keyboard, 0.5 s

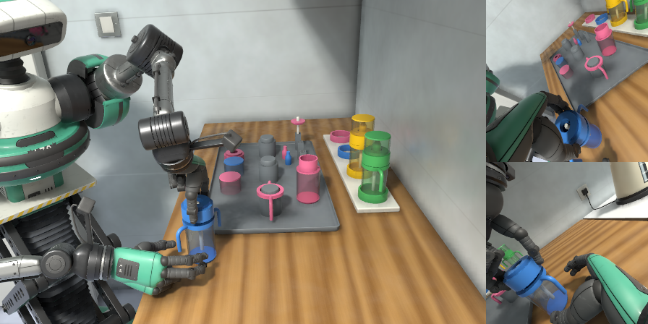R -138 475 646, 62 34 71, 76 0 -65, 74, tips 15 2 124, 24 91 125, 6 92 125, -10 40 66, -21 39 60. L -111 398 688, -1 100 0, -6 0 -100, 53, tips 14 -12 124, 24 -80 125, 6 -80 125, -10 -43 56, -22 -42 51. Base. Camera 516, -2 41 91, 100 5 0

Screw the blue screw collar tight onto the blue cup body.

R> d28 f7 w34 x17 thumb 0 7 0 index 0 -6 0 middle 0 -6 0 ring -1 0 0 little 0 1 0 L> s1 e44 x15
